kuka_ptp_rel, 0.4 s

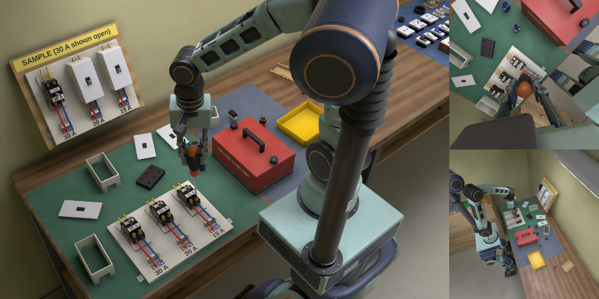R joints 4 5 39 126 -4 51 73, 322 189 1019, 0 0 -100, -59 -80 0, 32. Torso joints 365. Base. Camera -399 664 1920, 55 -44 -71, -62 -79 1

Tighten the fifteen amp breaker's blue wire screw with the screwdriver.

PTP_REL {A1 -4.85, A2 0.26, A3 -4.87, A4 -0.56, A5 -0.32, A6 0.06, A7 50.91}
GRIP(0.0)
